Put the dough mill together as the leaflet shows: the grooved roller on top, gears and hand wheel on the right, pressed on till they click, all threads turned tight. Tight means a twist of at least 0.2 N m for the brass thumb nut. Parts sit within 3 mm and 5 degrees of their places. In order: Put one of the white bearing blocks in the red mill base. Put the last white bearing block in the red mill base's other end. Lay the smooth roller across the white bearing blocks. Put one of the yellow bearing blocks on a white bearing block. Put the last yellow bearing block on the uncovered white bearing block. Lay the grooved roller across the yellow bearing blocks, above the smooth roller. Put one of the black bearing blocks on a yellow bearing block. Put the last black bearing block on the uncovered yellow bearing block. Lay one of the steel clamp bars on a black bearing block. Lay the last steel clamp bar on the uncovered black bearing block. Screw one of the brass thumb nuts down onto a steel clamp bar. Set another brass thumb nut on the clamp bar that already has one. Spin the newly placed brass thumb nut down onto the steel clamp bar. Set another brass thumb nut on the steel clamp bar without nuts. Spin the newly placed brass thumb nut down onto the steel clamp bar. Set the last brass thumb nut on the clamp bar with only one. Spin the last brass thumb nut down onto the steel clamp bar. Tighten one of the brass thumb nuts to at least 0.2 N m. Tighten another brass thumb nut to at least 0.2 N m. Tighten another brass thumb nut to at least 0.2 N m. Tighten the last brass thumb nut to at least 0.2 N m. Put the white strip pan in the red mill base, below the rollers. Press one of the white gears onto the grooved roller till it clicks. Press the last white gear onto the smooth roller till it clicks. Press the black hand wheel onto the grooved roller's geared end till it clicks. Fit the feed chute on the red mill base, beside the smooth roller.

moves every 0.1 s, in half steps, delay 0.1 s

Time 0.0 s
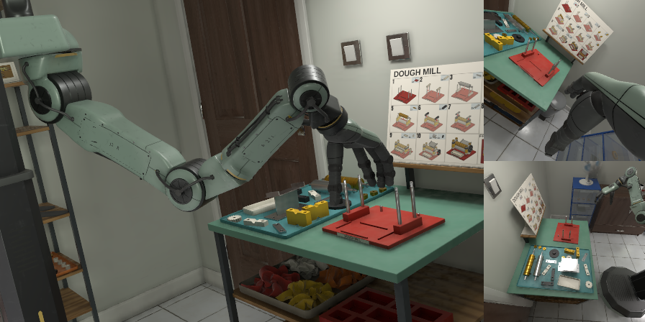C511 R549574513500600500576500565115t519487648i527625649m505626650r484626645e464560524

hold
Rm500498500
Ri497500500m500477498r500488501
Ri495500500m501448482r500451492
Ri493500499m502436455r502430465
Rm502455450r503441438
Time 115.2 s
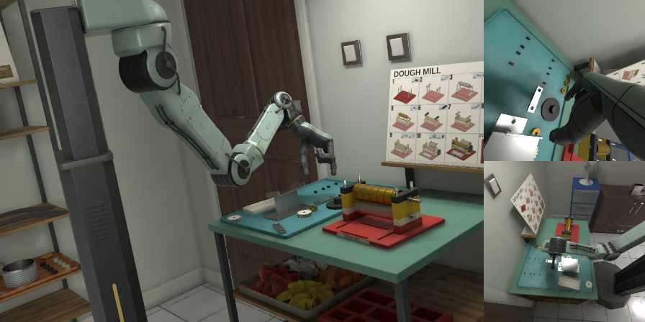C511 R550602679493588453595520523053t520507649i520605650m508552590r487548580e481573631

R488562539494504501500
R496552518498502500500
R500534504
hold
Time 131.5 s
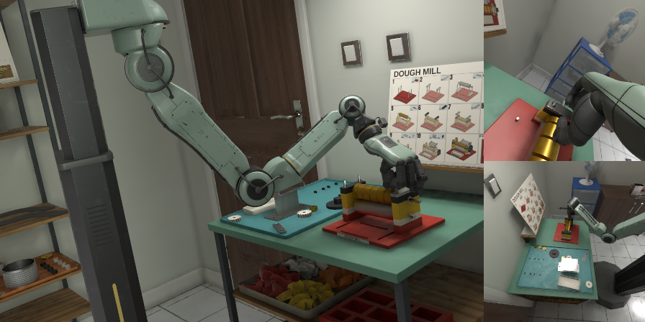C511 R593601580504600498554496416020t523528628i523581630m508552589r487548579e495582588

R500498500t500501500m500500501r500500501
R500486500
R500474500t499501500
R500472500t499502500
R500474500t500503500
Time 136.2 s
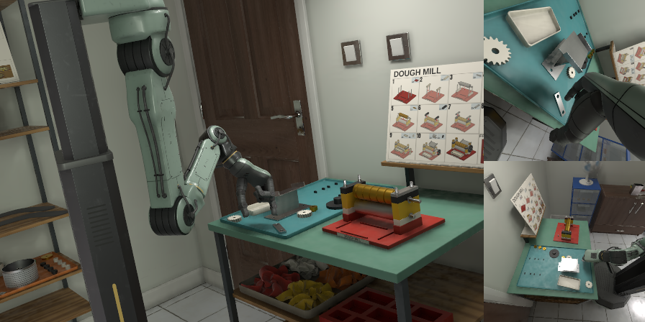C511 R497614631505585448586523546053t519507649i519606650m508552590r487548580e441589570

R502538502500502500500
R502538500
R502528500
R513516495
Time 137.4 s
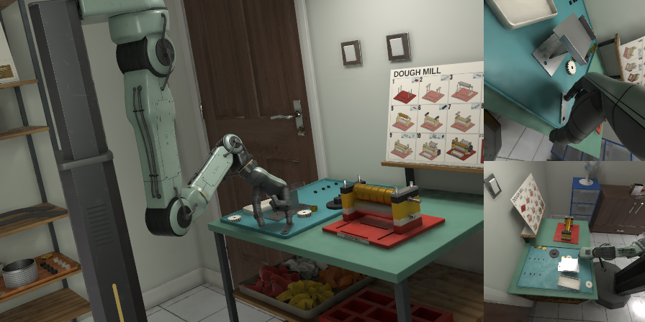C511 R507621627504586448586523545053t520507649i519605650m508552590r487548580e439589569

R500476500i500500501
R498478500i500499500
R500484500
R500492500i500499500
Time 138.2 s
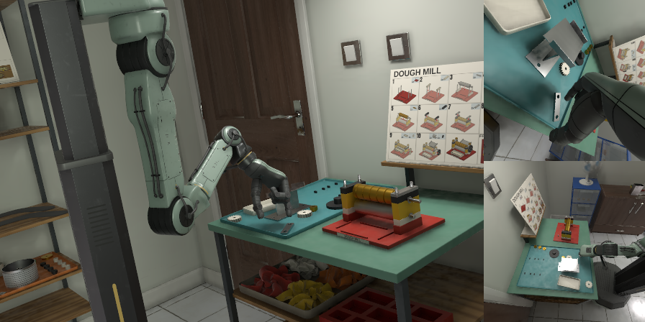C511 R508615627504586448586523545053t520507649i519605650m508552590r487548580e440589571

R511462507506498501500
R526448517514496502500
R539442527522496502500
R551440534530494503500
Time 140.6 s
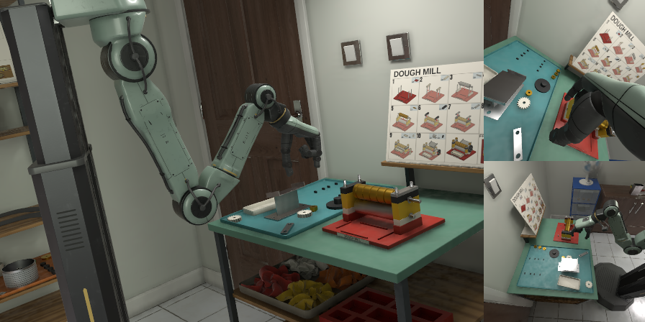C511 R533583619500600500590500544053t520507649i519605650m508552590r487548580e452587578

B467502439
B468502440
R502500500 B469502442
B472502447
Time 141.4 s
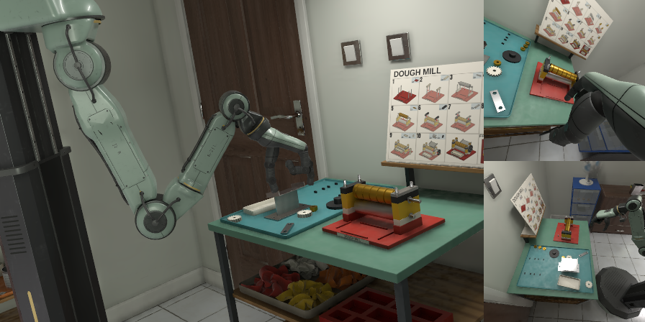C511 R520583580500600500599500516053t520507649i519605650m508552590r487548580e432587565

B496500492
R504502502 B502500495
R502502502 B509500488
B515500478
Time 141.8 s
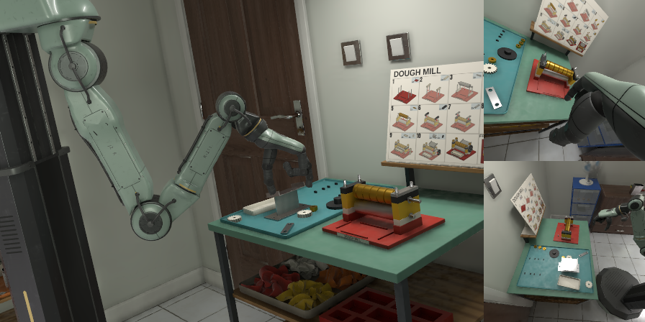C511 R520583577500600500599500513053t520507649i519605650m508552590r487548580e430587564

B521500469
R502500496 B527499461
B532499452
B536498447
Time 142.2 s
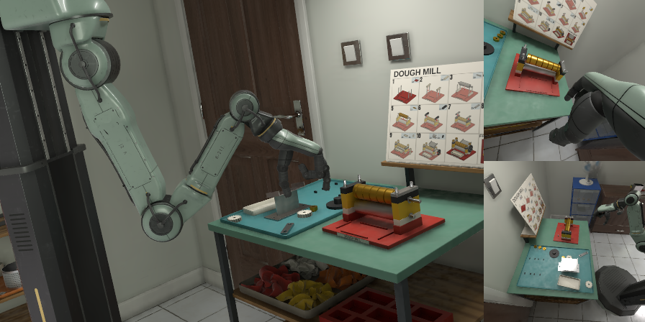C511 R532583558500600500600500501053t520507649i519605650m508552590r487548580e442587556

B540498443
B543498440
R500502498 B545498437
B546497434
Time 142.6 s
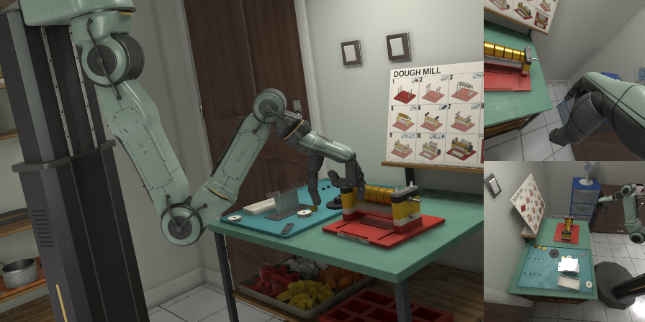C511 R546583527500600500599500483053t520507649i519605650m508552590r487548580e457587541

R500500498 B546497433
B545497436
B544497439
B541498443
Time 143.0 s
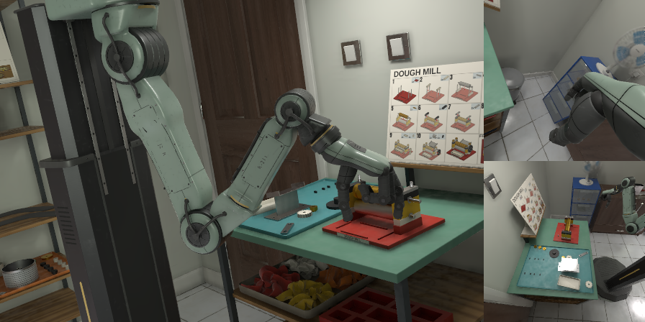C511 R555583491500600501593500464053t520507649i519605650m508552590r487548580e470587522

B538498448
B533498453
B528498460
B523499469
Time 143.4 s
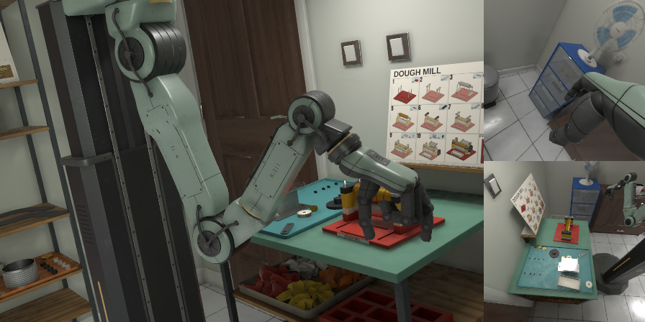C511 R556583463500600501587500450053t520507649i519605650m508552590r487548580e477587507

R500498504 B517499478
B510499486
R500498504
B501499503
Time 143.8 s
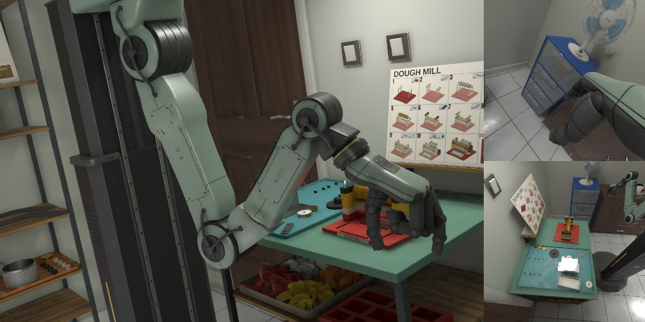C511 R557583454500600501584500446053t520507649i519605650m508552590r487548580e479587502

B500499509
B500499516
B500499523
R502500502 B500499529
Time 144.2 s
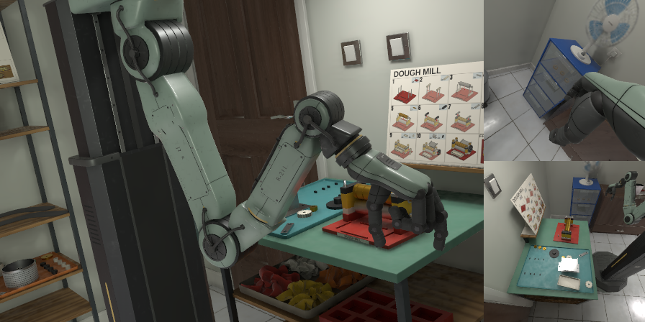C511 R560583459500600501587500450053t520507649i519605650m508552590r487548580e480587503

B500499535
B500499541
B500499546
B500499551
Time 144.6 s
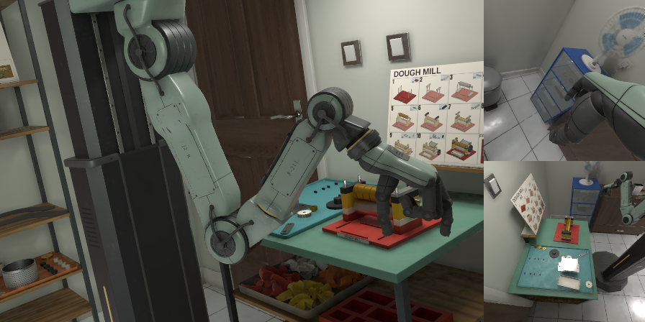C511 R568583474500600500592500461053t520507649i519605650m508552590r487548580e483587508

B500499555
R500500502 B500499558
B500499561
B500499564
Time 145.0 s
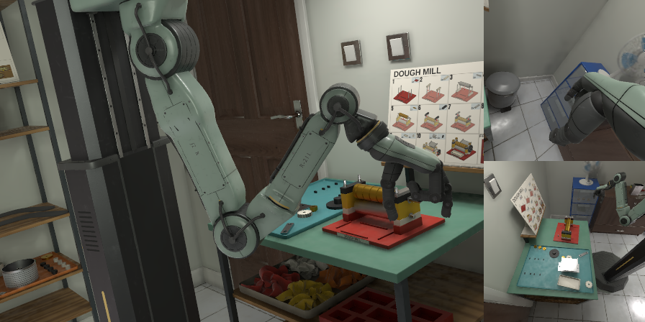C511 R576583497500600500598500478053t520507649i519605650m508552590r487548580e487587515

B501499567
B501499568
B501499569
B500499568
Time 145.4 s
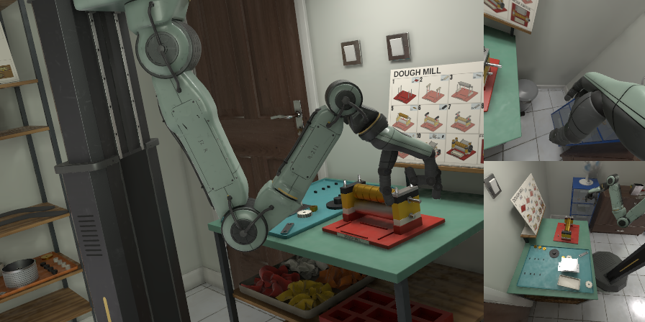C511 R580583521500600500600500496053t520507649i519605650m508552590r487548580e489587521

B500499567
B501499565
B501499563
B501499561
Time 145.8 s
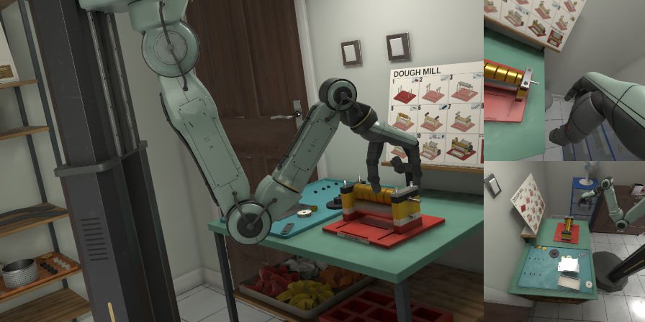C511 R579583551500600500598500519053t520507649i519605650m508552590r487548580e490587532

B501499558
B501499554
B500499550
B500499544
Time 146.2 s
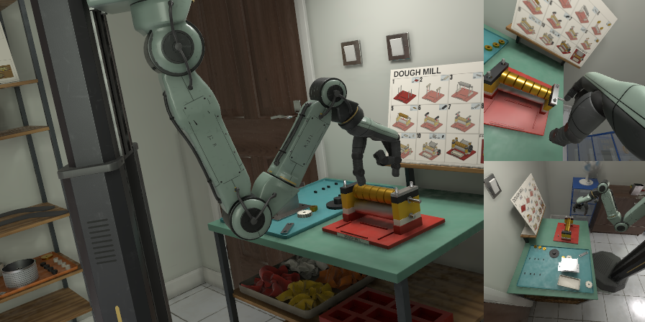C511 R573583573500600500594500535053t520507649i519605650m508552590r487548580e489587540

B501499539
R500500498 B501499533
B501499528
B501499521
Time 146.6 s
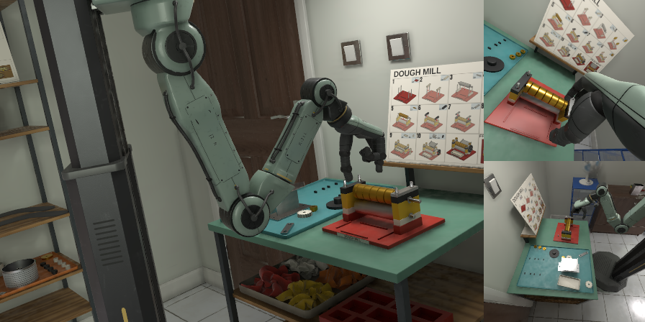C511 R568583586500600500590500545053t520507649i519605650m508552590r487548580e488587544

B501499515
R502500498 B500499509
hold
hold
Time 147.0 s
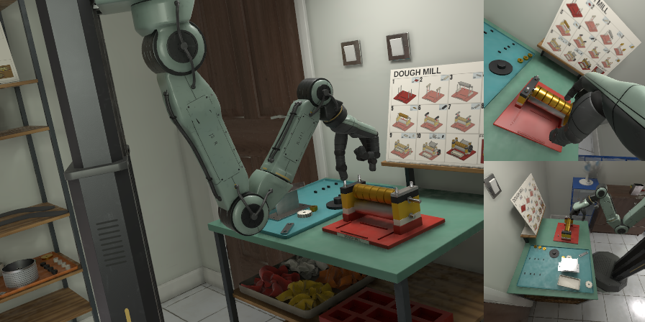C511 R567583590500600500588500548053t520507649i519605650m508552590r487548580e488587545

hold
hold
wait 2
B500500500
hold
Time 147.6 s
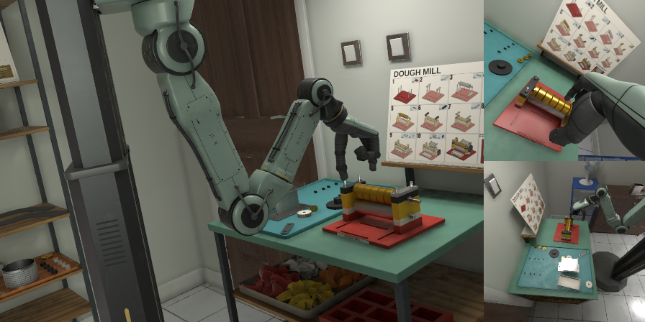C511 R567583590500600500588500547053t520507649i519605650m508552590r487548580e488587545

hold
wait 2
R500498500
R500490500e500490500
R500478500e500476500
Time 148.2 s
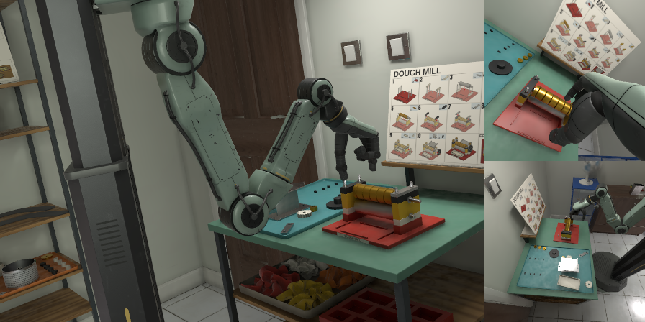C511 R567583590500600500588500547053t520507649i519605650m508552590r487548580e488587545

R500464500e500464500
R500454500e504458500
R500446500e508456503
R500452500e504458502
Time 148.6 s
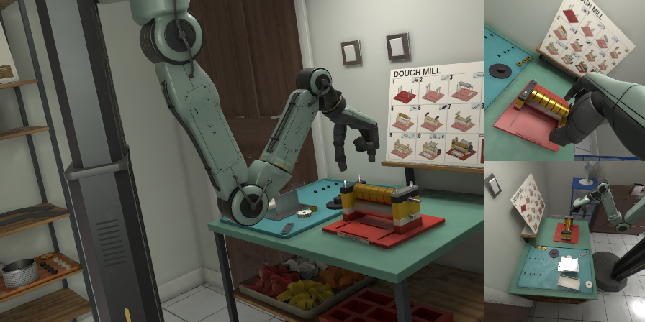C511 R567574590500600500588500547053t520507649i519605650m508552590r487548580e489577546

R500460500e500458500
R500462500e498460500
R500460500e500460500
R500460500e500460500
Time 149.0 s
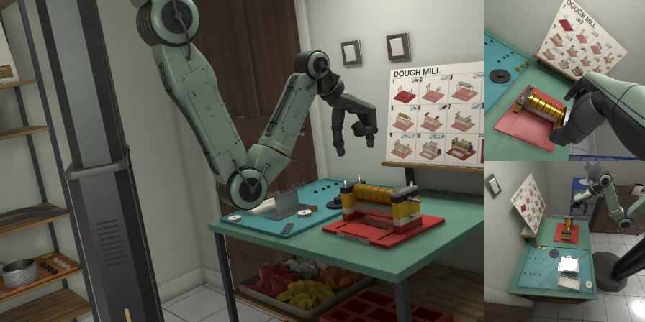C511 R567565590500600500588500547053t520507649i519605650m508552590r487548580e489568546

R500460500e500460500
R500460500e498460500
R500458500e500458500
R498460500e498458500
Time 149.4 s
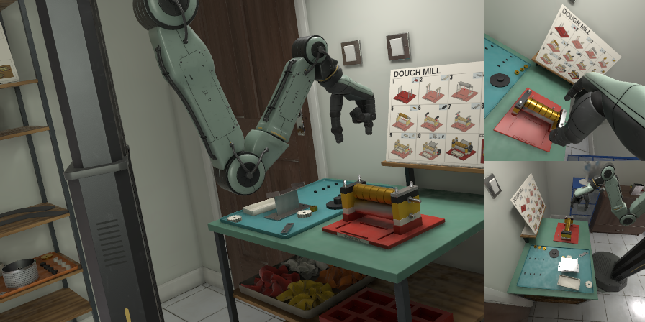C511 R567557590500600500588500547053t520507649i519605650m508552590r487548580e489561546

R500460500e498460500
R500462500e498460498
R500470500e492462495
R500484500e491476495
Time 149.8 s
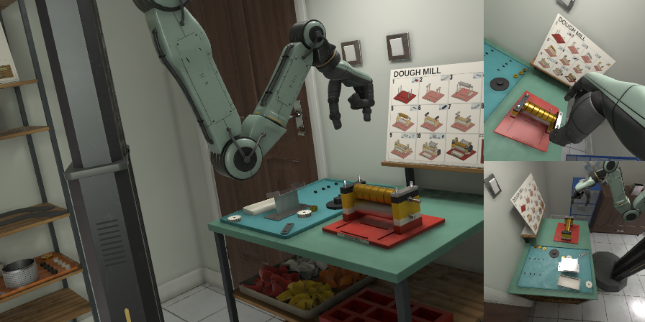C511 R567548590500600500588500547053t520507649i519605650m508552590r487548580e489552546

hold
hold
hold
hold
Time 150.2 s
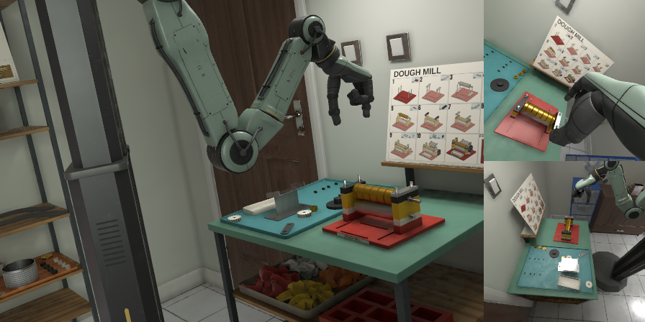C511 R567546590500600500588500547053t520507649i519605650m508552590r487548580e487549545

hold
R487514507500506500500t500503500i500498500
R474534515500512500500t500505498i500494496
R461552526500518498500t500509491i500491490
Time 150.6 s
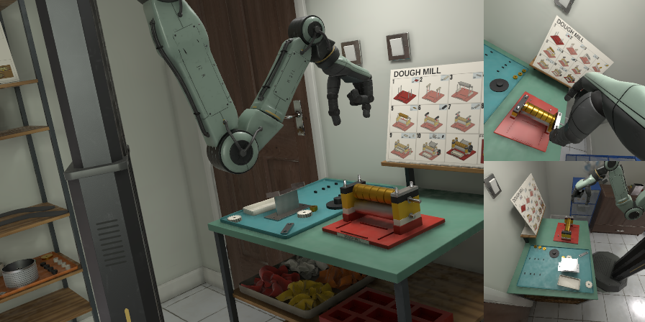C511 R566547590500600500589500546052t520507649i519605650m508552590r487548580e486549545

R452564533500522498500t501511483i501491485
R446572536500524498500t502509483i502491485
R444576536500526498500t502507489i503491491
R444576536502526498500t501508496i502491496
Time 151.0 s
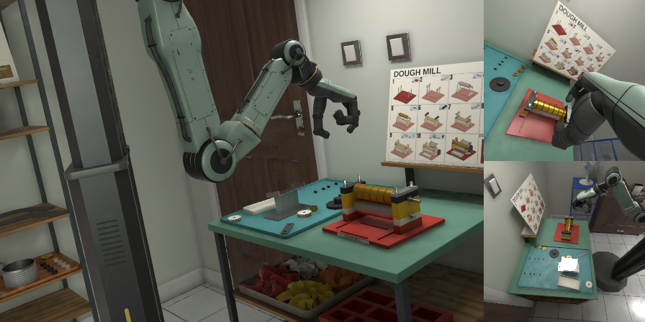C511 R556561597501600500595500531032t521521633i521591635m508552590r487548580e472552540

R445576538502526498500t500504499i500497499
R445576538500526498500t500502499i500497499
R445576538500526498500t500504500i500497500
R445574538500526498500t500498499i501496499
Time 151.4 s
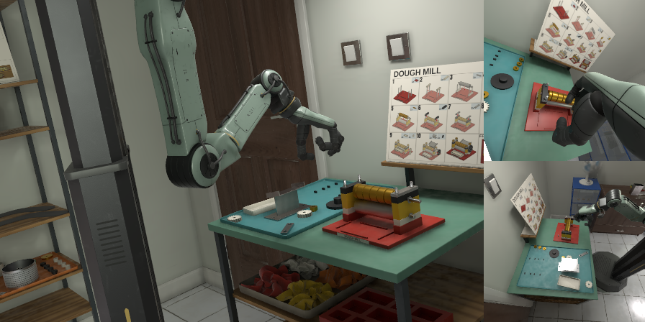C511 R542580606503600500600497509022t522527629i523584630m508552590r487548580e464552533

R446574536502526500500t500502499i501493498m500500497r500500497
R444574536502526500500t500501500i500500501m499500500r499500500
R445574538500524500500t500501500i500499500m500500501r500500501
R445574538500524500500t501506499i501497499m500500499r500500499
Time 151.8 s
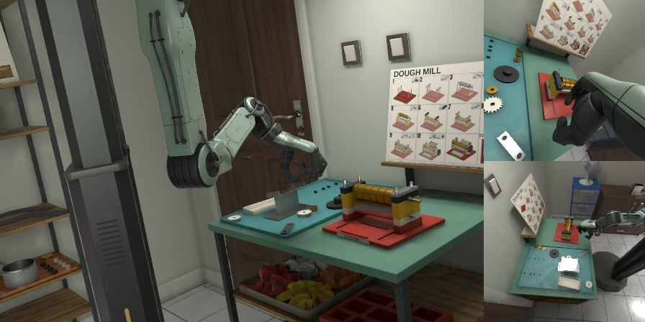C511 R530596614504600499599496488017t522529628i523579630m507552589r486548579e466552536

R445576538500526500500t500502500i500502500m500500501r500500501
R450574535500524500500
R458570530500520500500r500500501
R472558519500514502500
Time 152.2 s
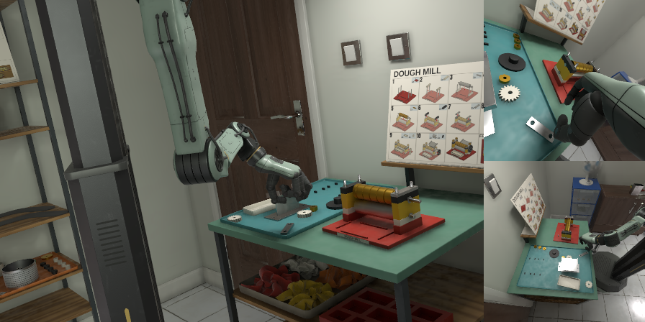C511 R520611621506600498596494472015t522532628i523580630m508552589r486548580e467552543

R485544508502506502500
R496522504
hold
hold
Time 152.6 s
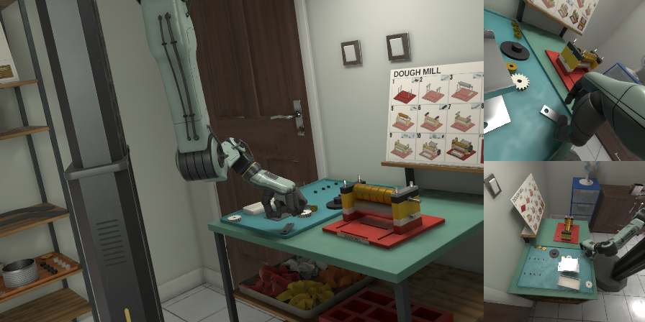C511 R516621624505600498594494466016t522532628i523582630m507552590r486548580e468551548

hold
hold
R500522498
R500544498500502500500
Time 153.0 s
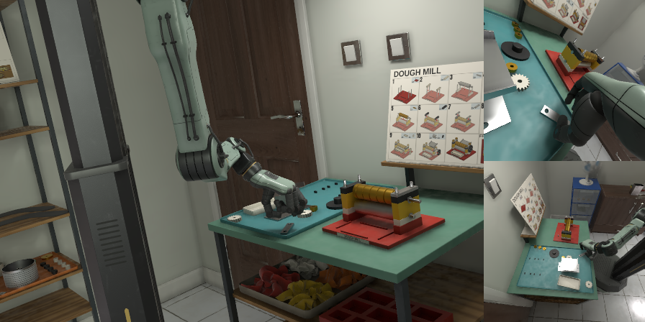C511 R516621624505600499594495466016t522532628i523582630m507552590r486548580e468551548

R500550500
R500542502500500500500
R498524500
R498508498
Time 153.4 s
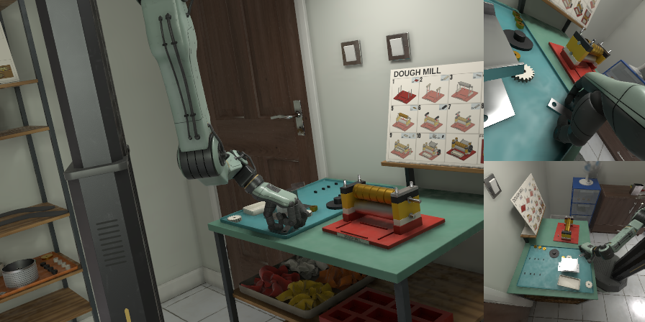C511 R516631624505600498594495466016t522532628i523582630m507552590r486548580e468551551

Rt501501501i500498500
Rt500504501i500495500
hold
Ri501495500
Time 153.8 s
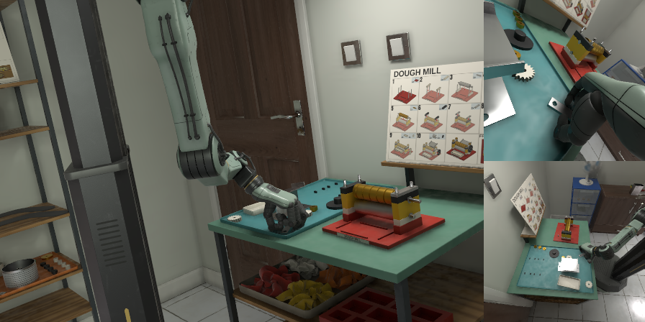C511 R515631624505600499594495466012t522534628i523578630m507552590r486548580e468551551

Ri500495500
R502504496t500503500i500495500
Rt500503500i500498500
Rt500502500i500501500
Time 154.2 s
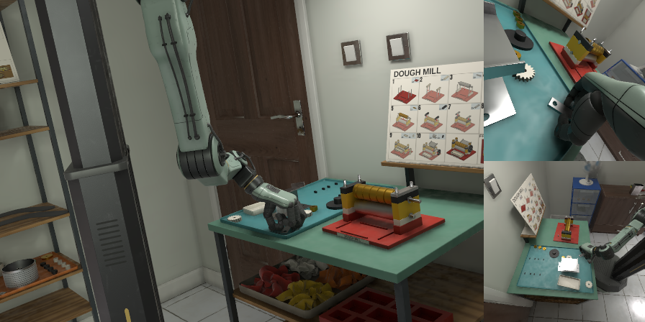C511 R516631624505600499594495466009t522535628i524574631m507552590r486548580e468551551

Rt501503499i501496498m500500498r500500499
Rt501507497i501492496m501499496r500500496
Rt501510496i502488495
Rm500500496r500500496
Rt501511496i502489495m500500496r500500497
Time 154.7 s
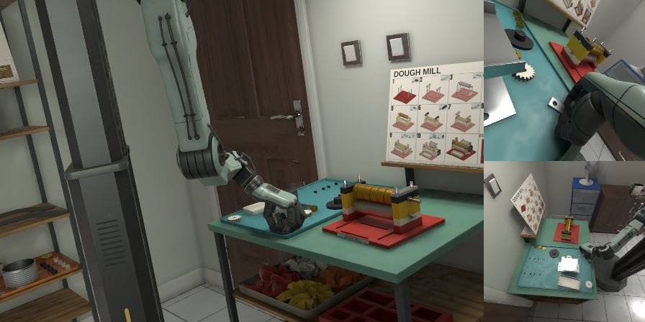C511 R516631624505600499594495466007t522536628i524573630m508551586r486548576e468551551

Rm500500496r500500497
Rm500500496r500501497
R502502498m500500496r500501497
R502494498
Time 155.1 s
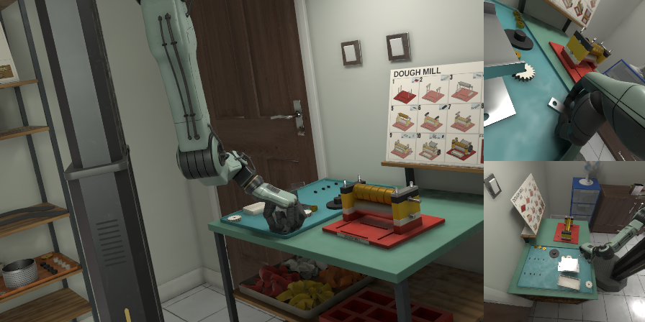C511 R516631624505600499594495466007t522537628i524573630m508552581r486549573e468551551

R502484498m500501497r500501497
R500470498
R504460500500502500500
R522448502500508500500m500501498r500502498
